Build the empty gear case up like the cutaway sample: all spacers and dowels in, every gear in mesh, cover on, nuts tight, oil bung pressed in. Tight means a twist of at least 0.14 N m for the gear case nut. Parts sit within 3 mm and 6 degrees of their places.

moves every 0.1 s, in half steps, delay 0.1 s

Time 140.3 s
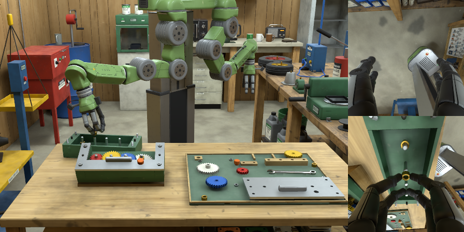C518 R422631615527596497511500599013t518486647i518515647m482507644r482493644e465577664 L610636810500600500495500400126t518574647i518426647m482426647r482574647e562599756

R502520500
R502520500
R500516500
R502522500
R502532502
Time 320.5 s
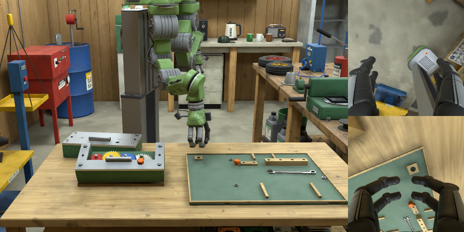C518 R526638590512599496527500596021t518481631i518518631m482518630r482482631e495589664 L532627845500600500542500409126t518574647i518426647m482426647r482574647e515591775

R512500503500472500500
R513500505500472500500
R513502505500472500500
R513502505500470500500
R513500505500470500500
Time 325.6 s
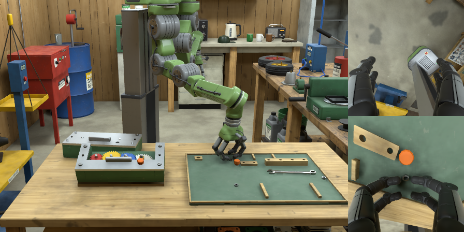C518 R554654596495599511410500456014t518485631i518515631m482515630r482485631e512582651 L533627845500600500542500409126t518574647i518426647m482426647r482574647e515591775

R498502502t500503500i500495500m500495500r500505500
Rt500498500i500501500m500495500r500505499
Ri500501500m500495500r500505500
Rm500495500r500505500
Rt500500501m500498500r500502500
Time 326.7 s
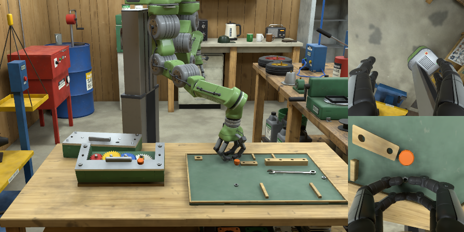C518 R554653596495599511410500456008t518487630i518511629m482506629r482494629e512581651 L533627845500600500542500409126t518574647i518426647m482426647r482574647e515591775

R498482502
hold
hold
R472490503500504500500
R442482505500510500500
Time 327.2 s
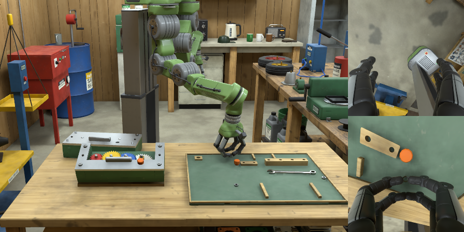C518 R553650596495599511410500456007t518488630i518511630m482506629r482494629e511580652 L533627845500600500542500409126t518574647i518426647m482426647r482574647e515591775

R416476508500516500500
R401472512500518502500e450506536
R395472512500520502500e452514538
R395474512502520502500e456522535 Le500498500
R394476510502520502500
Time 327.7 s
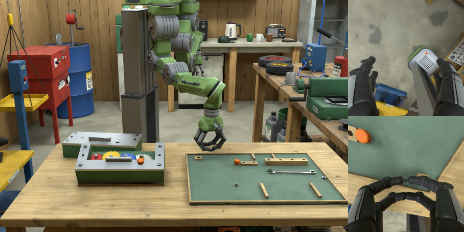C518 R532644598497599511405500469007t518488630i518511630m482506629r482494629e500582660 L532627845500600500542500409126t518574647i518426647m482426647r482574647e515591775

R394478510502520502500
R394478510502520502500
R392480511502520502500
R392482511500520504500
R393484513500520504500
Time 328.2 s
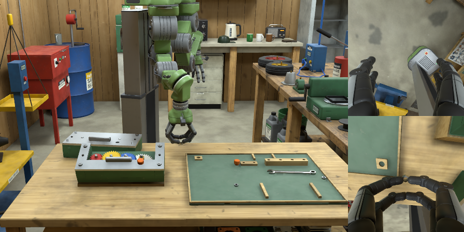C518 R500637601500599512401501489007t518488630i518511630m482506629r482494629e489582670 L532627845500600500542500409126t518574647i518426647m482426647r482574647e515591775

R392486511502520502500
R392488511502520502500
R392490511500522502500
R396492510500520502500
R414494508500516502500
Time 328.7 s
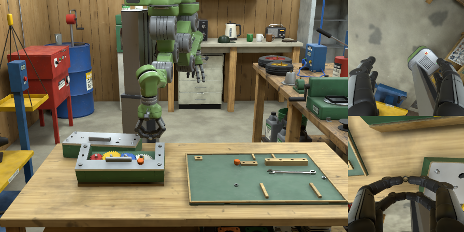C518 R471634604502599512400501509007t518488630i518511630m482506629r482494629e485582671 L532627845500600500542500409126t518574647i518426647m482426647r482574647e515591775

R436498507502512502500
R464498504
R488498501500502502500
hold
hold
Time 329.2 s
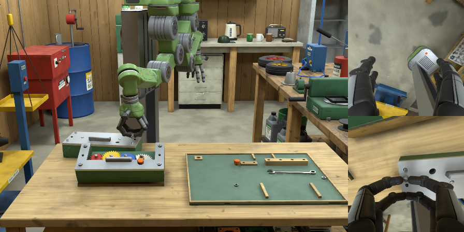C518 R460634606503599512401501516007t518488630i518511630m482506629r482494629e483582670 L532627845500600500542500409126t518574647i518426647m482426647r482574647e515591775

hold
hold
R497504494500494500500t500507496i500488493m500490494r500510494
R495508489500486500500m500489494r500511494
R495510491500484500500t500509495i500487492r500512493
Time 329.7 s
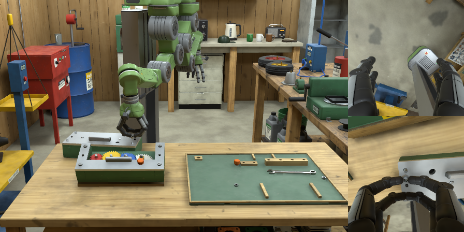C518 R460634605502599512401500513007t518488630i518511630m482505629r482494629e483582669 L532627845500600500542500409126t518574647i518426647m482426647r482574647e515591775

R498510498500486500500
R500508502498490500500
R500506502
R500506502
R500508500
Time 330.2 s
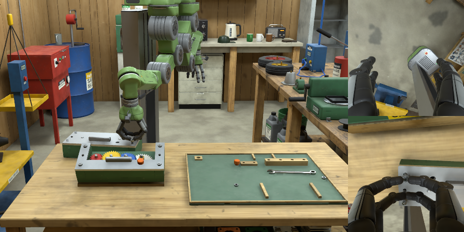C518 R459637604501599512400500504007t518488631i518511630m482505630r482494630e483583669 L532627845500600500542500409126t518574647i518426647m482426647r482574647e515591775

R500510500
R500508500500508500500
R506504499500546500500
R514504496502588500500
R515504494502608500500
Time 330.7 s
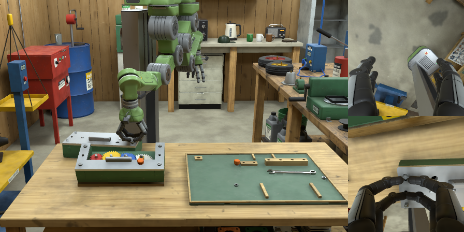C518 R460638604503599511404500527007t518488630i518512630m482505630r482494630e482586669 L532628845500600500542500409126t518574647i518426647m482426647r482574647e515591775

R513504490500612500500
R511504489500610500500
R509504487502610500500
R506504483502612498500
R502504484500612498500
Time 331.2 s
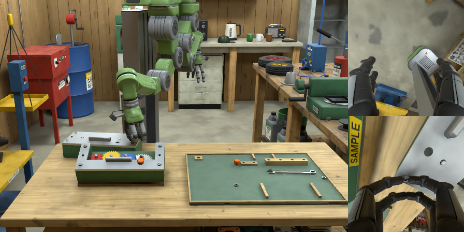C518 R463638600511599503475500597007t518489630i518512630m482505630r482494630e482595669 L532627845500600500542500409126t518574647i518426647m482426647r482574647e515591775

R500504484500610500500
R496504484500610500500
R492504485500612498500
R490504487500612498500e500518504
R489504489500610498500
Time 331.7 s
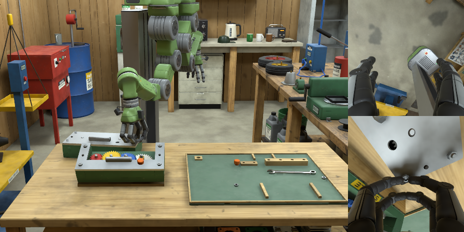C518 R462638596509599492564501577007t518489630i518512630m482505630r482494630e482603669 L532627845500600500542500409126t518574647i518426647m482426647r482574647e515591775

R487504491500610498500
R485504496500612500500
R484504498500610500500
R484504502500610500500
R485504506500612500500
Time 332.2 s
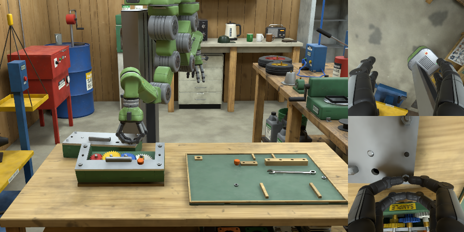C518 R458638595497599488597500474007t518489630i518512630m482505630r482494630e482607668 L532627845500600500542500409126t518574647i518426647m482426647r482574647e515591775

R487504508500612500500
R489504509500610500500e502494496
R491504513500610500500
R494504515500612500500
R498504514500612500500
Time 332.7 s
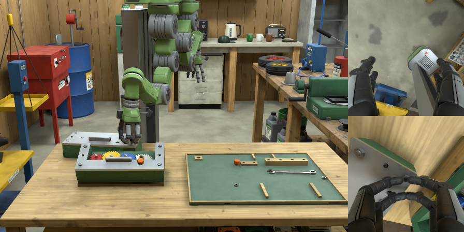C518 R454638598488599497526500403007t518488630i518512630m482505630r482494630e482607667 L532628845500600500541500409126t518574647i518426647m482426647r482574647e515591775

R500504516500610500500
R504504516500610500500
R508504515500612502500
R512504513500612502500
R511504511500602500500
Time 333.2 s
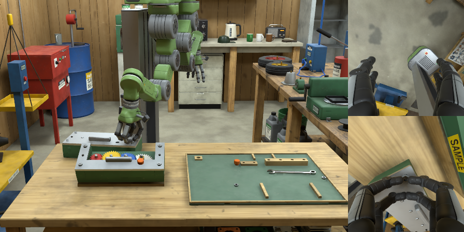C518 R456638602491599508429500429007t518488630i518511630m482505630r482494630e482600667 L532627845500600500542500409126t518574647i518426647m482426647r482574647e515591775

R507504505500564500500
hold
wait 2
Rt500504498i500493497m500494497r500506497
Rt500501500i500499500m500499500r500501500
R500504500502502500500t500499500i500501500m500501500r500499500
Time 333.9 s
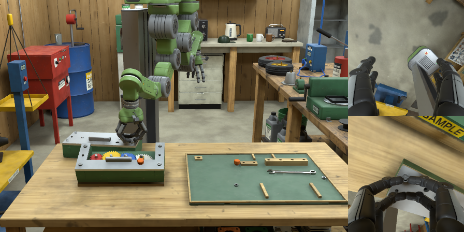C518 R457638603495599511408499461008t518488630i518511630m482506630r482494630e482598667 L532627845500600500542500409126t518574647i518426647m482426647r482574647e515591775

Rt500498500i500502500m500502500r500498500
Rt500497500i500503500m500502499r500498499
Rt500497500i500504500m500503499r500497499
Rt500493500i500507500m500510500r500490500
R500498502t500495501i500505501m500510501
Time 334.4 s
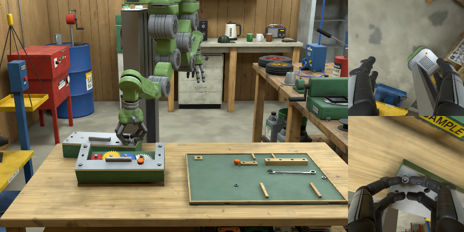C518 R457639603495599511408500462015t518484630i518515630m482509630r482490630e482598667 L532627845500600500541500409126t518574647i518426647m482426647r482574647e515591775

Rt500498501
Rt500501500
hold
hold
R498500498500474500500
R491500495500426500500
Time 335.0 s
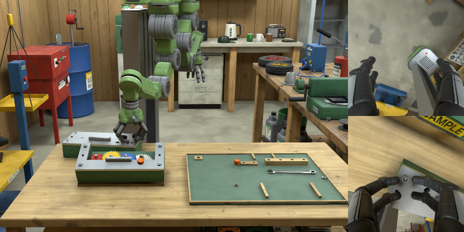C518 R457639603495599511409500460022t518481630i518519631m482518631r482482630e482598667 L532627845500600500542500409126t518574647i518426647m482426647r482574647e515591775

R489500491500396500500
R490500487500386500500
R492500485500386500500
R496500484500386500500
R500500486500386500500
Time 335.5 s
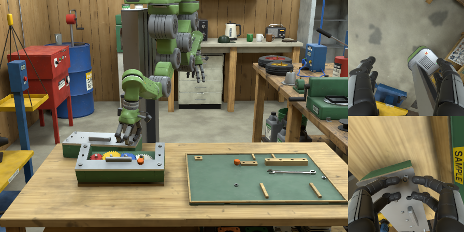C518 R454639600488599502484500401022t518481630i518519631m482518631r482482630e483598669 L532627845500600500542500409126t518574647i518426647m482426647r482574647e515591775

R504498485500386500500
R506498485500386500500
R511500487500386500500
R513500490500388498500
R515500494500388498500
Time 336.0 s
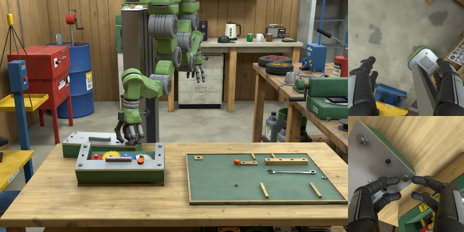C518 R456639596491599492574501432022t518481630i518519631m482518631r482482630e484597671 L532627845500600500542500409126t518574647i518426647m482426647r482574647e515591775

R516498496498386500500
R516498500498386500500
R517498504500386500500
R517500508500386500500
R513500511500386500500
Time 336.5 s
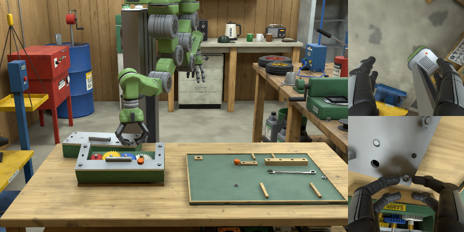C518 R461639595505599489590500544022t518481630i518519631m482518631r482482630e483593672 L532627845500600500542500409126t518574647i518426647m482426647r482574647e515591775

R512500513500386500500
R508500515500386500500
R506498517500386500500e497482492
R502498518500386500500e497492490
R498500516500386500500
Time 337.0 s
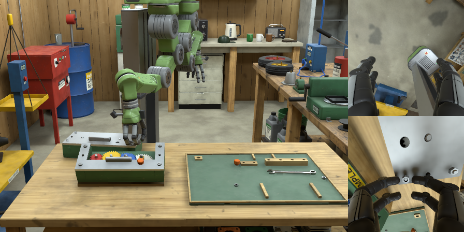C518 R464639599512599498514500599022t518481630i518519631m482518631r482482630e483588671 L532627845500600500542500409126t518574647i518426647m482426647r482574647e515591775

R494500515500384500500t500506500i500495500m500495500r500505500e499494490
R492500515500384500500
R493498511500412500500i500494499m500495500
R497498506500458500500t500499500i500499499m500499500r500501500
Rt500501498i500495497m500495497r500505497
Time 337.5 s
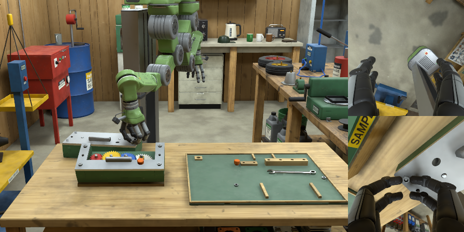C518 R462639603508599509421500562011t518487630i518514631m482513631r482486630e482584669 L532627845500600500542500409126t518574647i518426647m482426647r482574647e515591775

Rt500505496i500489494m500490494r500510494
R502500498500526500500t500509495i500485492m500486492r500514492
R507500491500570500500t500506497i500489494m500492496r500508496
R509500487500600500500t500508497i500486493m500493497r500507498
R506502485500610500500
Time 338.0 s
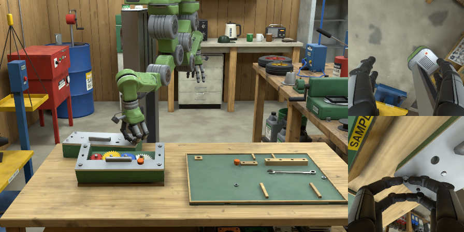C518 R463639602510599507438500578008t518488629i518512629m482506626r482494626e482586669 L532627845500600500542500409126t518574647i518426647m482426647r482574647e515591775

R504502483500612500500t500507497i500488494m500494498r500505498
R500502482500610500500t500505498i500491495m500497499r500502499
R496502484500610498500t500503499i500493497m500499500r500500501
R494502485500610498500t500502499i500494497m500501500r500499501
R490504487500610500500t500501500i500496498m500502501r500498501e502522504
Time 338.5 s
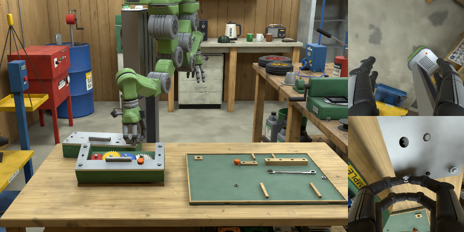C518 R463639597511599495537500593008t518488630i518512630m482506628r482494628e482595670 L532627845500600500542500409126t518574647i518426647m482426647r482574647e515591775

R489504489500610500500i500497498m500502501r500498501
R487502491500610500500t500500501i500497499m500502501r500497501
R485502494500610500500i500498499m500502501
R484504498500610500500r500498501
R482504502500612500500t500501500i500497499
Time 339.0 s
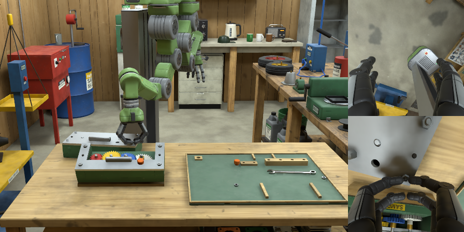C518 R460639594501599488599500514008t518488630i518512630m482509629r482490629e483601671 L532627845500600500542500409126t518574647i518426647m482426647r482574647e515591775

R485504506500612500500i500496499m500499500r500501500
R485504508500610500500t500502499i500495498m500498499r500502499
R487504512500610500500r500503499
R489504513500610500500
R494504515500610500500e499500492
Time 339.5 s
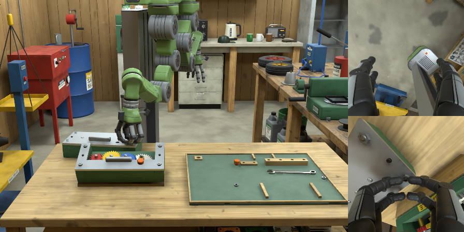C518 R455639596490599493561500421008t518488630i518512630m482508629r482491629e483605669 L532627845500600500542500409126t518574647i518426647m482426647r482574647e515591775

R498504516500612500500
R502504518500612500500
R504502516502610500500
R508502515502610500500i500496499r500499500
R512504515500610500500i500497499
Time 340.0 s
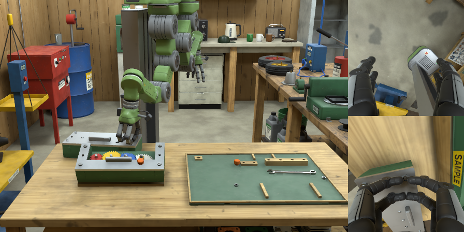C518 R454639601489599504461500408008t518487630i518511630m482508629r482492629e482604667 L532627845500600500541500409126t518574647i518426647m482426647r482574647e515591775

R514504513500610500500
R515504508502612500500m500501500
R513504505502586500500t500501500i500498500
R506502501502540500500t500499500i500499500m500499500
Ri500501500m500501500r500499500
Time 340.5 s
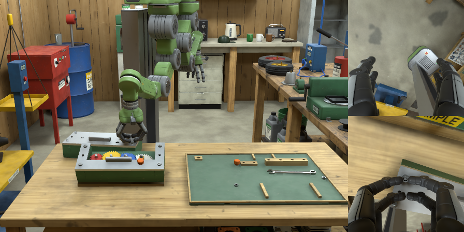C518 R458639604498599511402500481008t518487630i518512630m482508629r482492629e482597667 L532627845500600500542500409126t518574647i518426647m482426647r482574647e515591775

R502504500t500498500i500502500m500502500r500498500
R502502502500500500500t500497500i500503500m500503500r500497500
Rt500497500i500503500m500503500r500497500
Rt500496500i500506500m500507501r500493501
R500500500i500504500m500507501r500493501
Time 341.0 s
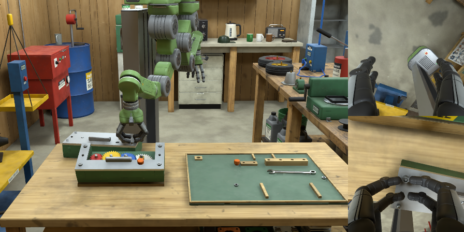C518 R458639604499599512401500486015t518484630i518515630m482511629r482488629e482597667 L532627845500600500542500409126t518574647i518426647m482426647r482574647e515591775

Rt500499501i500503501
Rt500500501m500503501r500497501
hold
hold
R494498499500454500500
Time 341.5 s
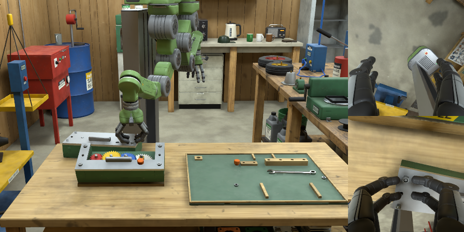C518 R458639604499599512401500486021t518482631i518519631m482518630r482482630e482597667 L532627845500600500542500409126t518574647i518426647m482426647r482574647e515591775

R488498497500408500500
R485500494500394500500
R487500491500394500500
R491500489500394500500
R494498487500394500500
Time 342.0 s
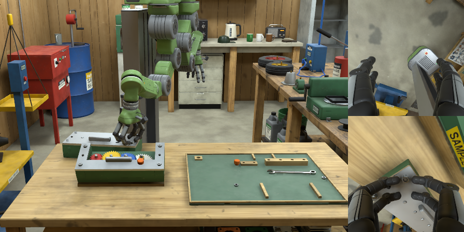C518 R455639601489599506454501411021t518482631i518519631m482518630r482482630e483597669 L532627845500600500542500409126t518574647i518426647m482426647r482574647e515591775

R496498486498394500500
R500498484498394500500
R502500486500394500500
R505500487500394500500
R509500487500394500500
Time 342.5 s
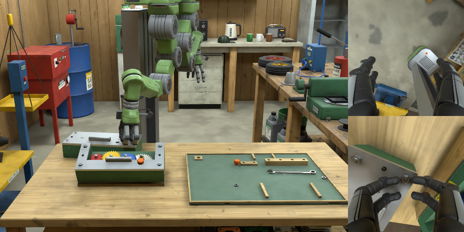C518 R455639597489599495543500410021t518482631i518519631m482518630r482482630e484596671 L532627845500600500542500409126t518574647i518426647m482426647r482574647e515591775

R511500489500394500500
R513498492498394500500
R516500496500394500500
R516498498500394500500
R516500502500394500500
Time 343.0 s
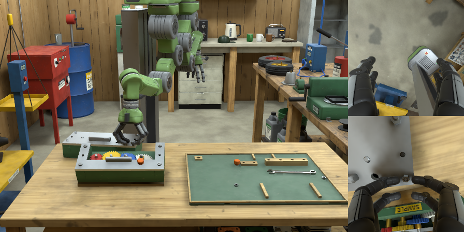C518 R458639594498599488599500489021t518482631i518519631m482518630r482482630e484594673 L532627845500600500542500409126t518574647i518426647m482426647r482574647e515591775

R515500504500394500500
R513498507500394500500
R513498511500394500500
R512500513500394500500
R508500515500394500500e497492492
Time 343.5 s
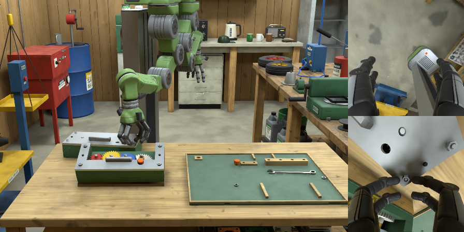C518 R463639596509599493562500578021t518482631i518519631m482518630r482482630e483589672 L532627845500600500542500409126t518574647i518426647m482426647r482574647e515591775

R504498516500394500500e497498490
R502498516500394500500e497496490
R500500516500392500500t500504500i500497500m500498500r500502500e497492490
R496500515500392500500t500506500i500495500m500495500r500505500e497486490 Le500502500
R493500513500400500500i500495500
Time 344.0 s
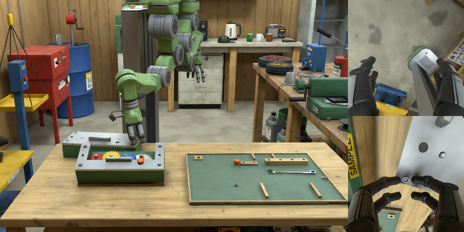C518 R463639601511599504466500594017t518484631i518517631m482517630r482483630e483587670 L532627845500600500541500409126t518574647i518426647m482426647r482574647e515591775

R497498508500438500500t500503500i500495500m500495500r500505500
Rt500499499i500498499m500498499r500502499
R500500502t500503497i500493495m500494496r500506496
R500500500500508500500t500507495i500487492m500489493r500511493
R503500494500548500500t500508495i500487492m500489493r500511493
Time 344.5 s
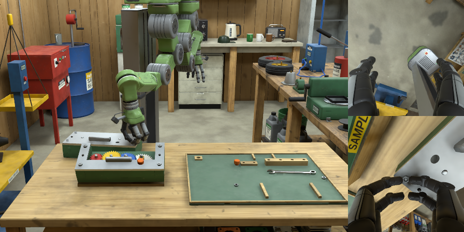C518 R462639602509599508436500576008t518488629i518512629m482508627r482492627e483585670 L532627845500600500542500409126t518574647i518426647m482426647r482574647e515591775

R507500487500592500500t500509496i500486493m500491496r500509496
R504500483500612500500r500507497
R502500484500616500500t500508496i500487494m500494498r500506498
R498502484500616500500t500506497i500490495m500496499r500504499
R494502485500614498500t500504498i500492496m500499500r500501500
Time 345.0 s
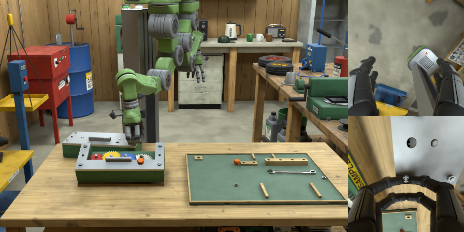C518 R463639598511599496529500596008t518489630i518512630m482506627r482494627e483593670 L532627845500600500542500409126t518574647i518426647m482426647r482574647e515591775

R490502485500614498500t500503499i500494498m500501501r500499501
R488502487500616500500t500502499i500496498m500502501r500498501
R487502491500616500500t500501499m500503501r500498501
R483502494500614500500i500498499r500497501
R484502498500614500500t500501500m500503501
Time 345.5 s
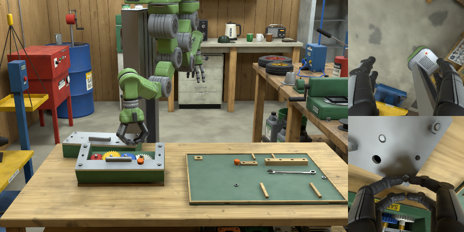C518 R460639595502599488598500518008t518488630i518512630m482509629r482491629e483600671 L532627845500600500542500409126t518574647i518426647m482426647r482574647e515591775

R482502502500616500500r500498501
R482502504500616500500i500497499m500500501r500500501
R485502508500616500500t500502499i500496498m500498499r500502499
R487502512500616500500t500503498i500495498
R489502513500614500500t500503499
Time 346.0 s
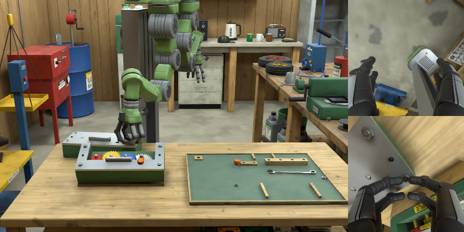C518 R455639596490599492560500420008t518488630i518512630m482509629r482491629e483604670 L532627845500600500542500409126t518574647i518426647m482426647r482574647e515591775

R494502517500614500500
R496502517500616500500t500503499m500499500
R500502516502616500500
R504502516502616500500
R508502515500616500500t500502499i500496499
